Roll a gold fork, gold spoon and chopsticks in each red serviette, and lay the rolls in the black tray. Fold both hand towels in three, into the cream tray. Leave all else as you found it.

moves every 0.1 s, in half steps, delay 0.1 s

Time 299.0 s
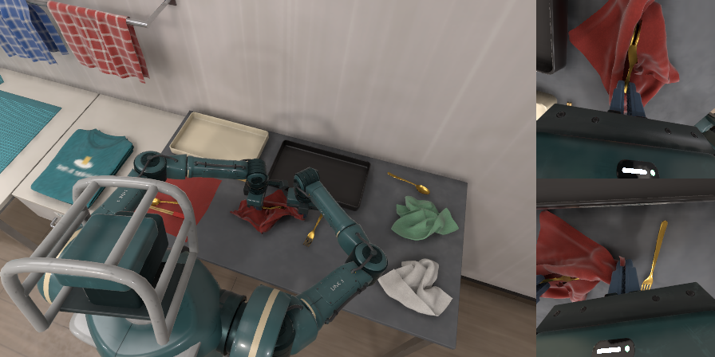C557 R518775392500600500599500485003e551712324 L481774398500600500478500402007e408700388

R497500508 L488484496500496500500
R497500508 L487482494
R498500507 L486480492500496500500
R498500507 L484478493
R497500510 L484478493499498498500
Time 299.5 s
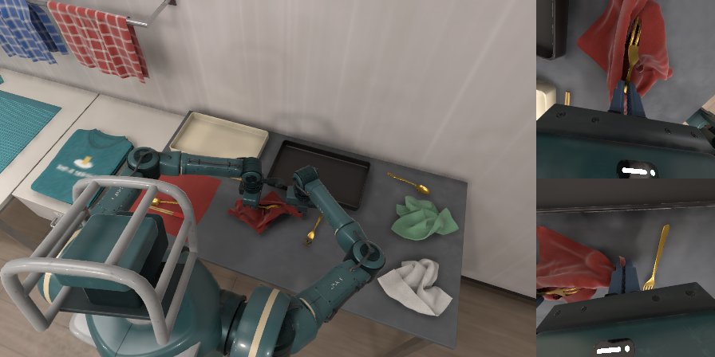C557 R518775394500600500599500485003e549712326 L477770397500600500481500402007e405698390

R497500510 L484480493499496498500
R497500508 L485482495500496500500
R498500507 L487482494
R498500507 L489486494498498501500
L492490497
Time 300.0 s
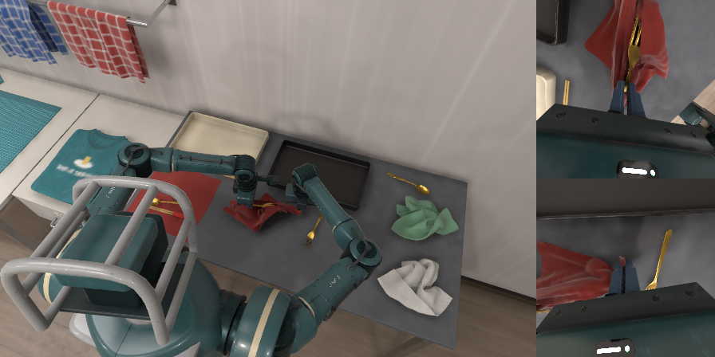C557 R517775396500600500599500485003e548712327 L473765395500600500483500401007e400695391

L496494500500498500500
hold
hold
hold
hold
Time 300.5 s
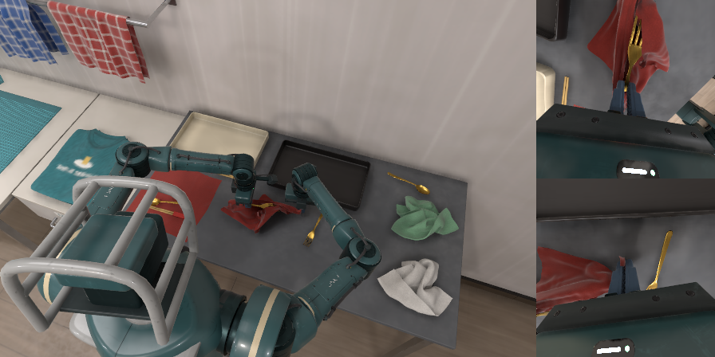C557 R517775396500600500599500485003e547712328 L473764395500600500484500401007e398694392

hold
hold
hold
hold
hold
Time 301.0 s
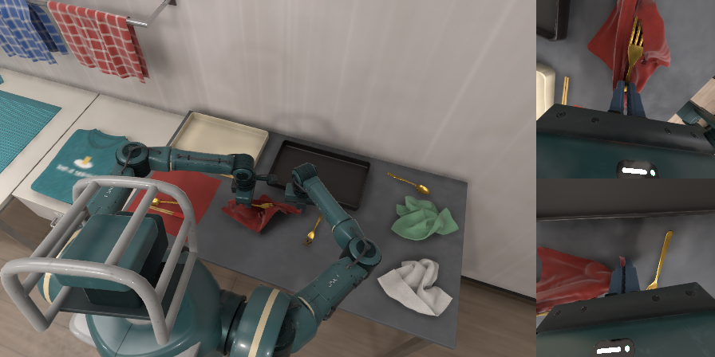C557 R517775396500600500599500485003e547712328 L473764395500600500484500401007e399694392

hold
hold
hold
hold
R500498500 L499496498501498502500
R500494500 L497486497503492507500
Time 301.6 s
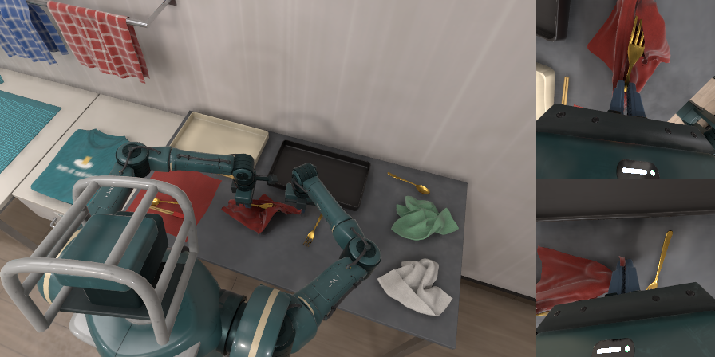C557 R517775396500600500599500485003e548712328 L473764395500600500485500401007e399694392

R501488497 L492476497505488513500
R504484494 L490468495508484516500e525466497
R504482494 L489464494510484520500
R504484494 L489468494507486519500
R502488495 L490476497506486515500
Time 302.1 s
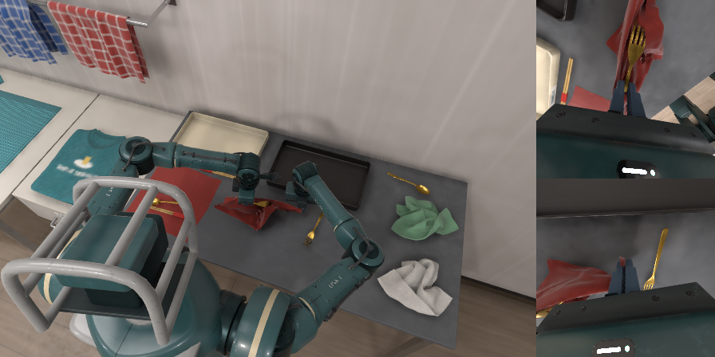C557 R517771395499600500599501485003e549711327 L470756393486599506496505400007e403688391

R501494497 L494486500
L497494499
hold
hold
R502500499 L498500501
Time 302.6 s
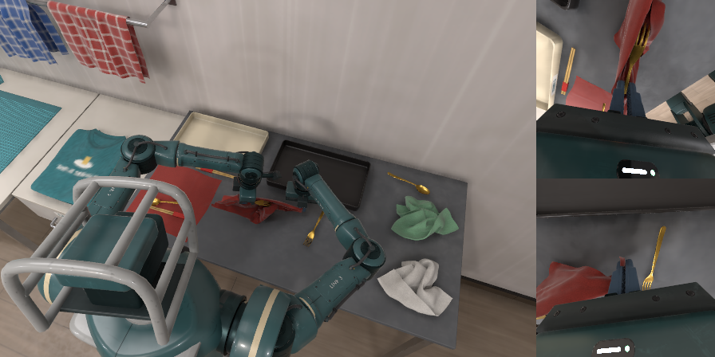C557 R517770395499600500599500484003e549710327 L469753393481598507501507400007e406686390

R504500500 L496500501
R506500500 L494500500
R506500500
hold
hold
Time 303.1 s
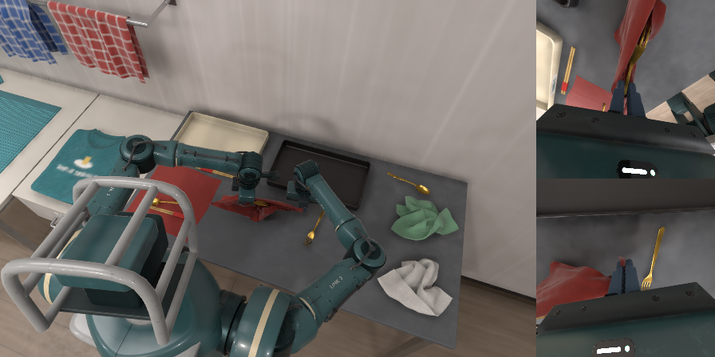C557 R518770395499600500599501485003e550710326 L469753393481598506501507400007e405686390

R506502500 L496500500
R508502499 L494500500
R508502499 L492500501
R508502499 L492500501
hold
hold
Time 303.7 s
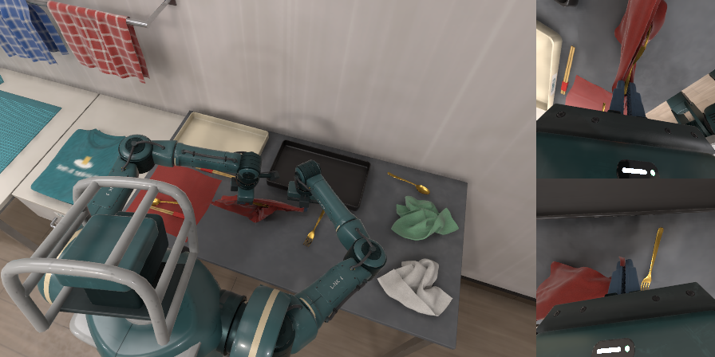C557 R519770395499600500599501485003e550710326 L468754393481598507501507400007e404686391

R508502499 L494500500
R511502500 L492500501
R513502499 L490498502
R511500500 L492498501
L494500500
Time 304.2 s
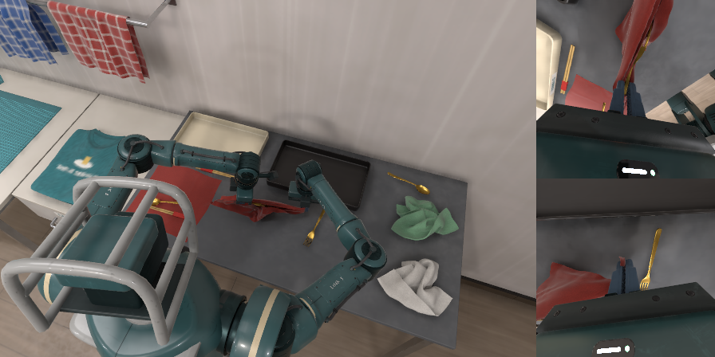C557 R519770395499600500599501485003e550710326 L467754393481598507501507400007e403686391

hold
hold
hold
R504500499 L497500499
R506500500 L496500500
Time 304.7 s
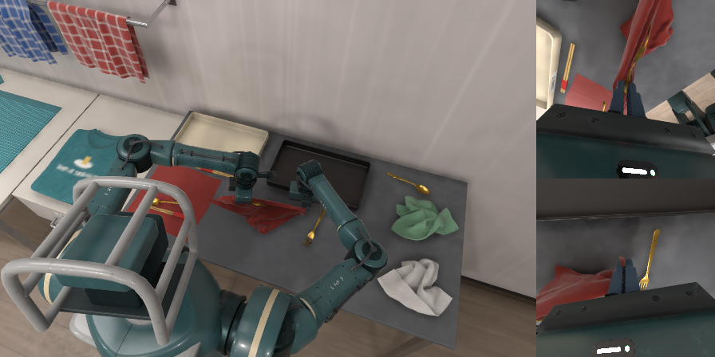C557 R520770395500600500599500484003e550710326 L466754393481598507501507400007e403686391

R506502500 L494498500
hold
R504500500 L496500500
hold
hold
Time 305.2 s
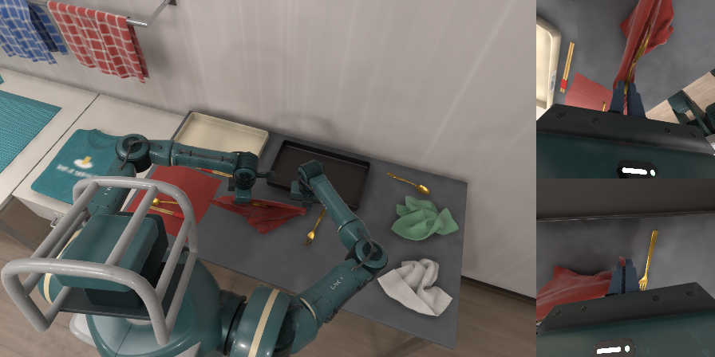C557 R521770395499600500599501484003e550710326 L466754393481598507501507400007e402686391

hold
R504502499 L496498501
R506502500 L494498502
R506500500 L492500501
R506500500 L492500501
R506500500
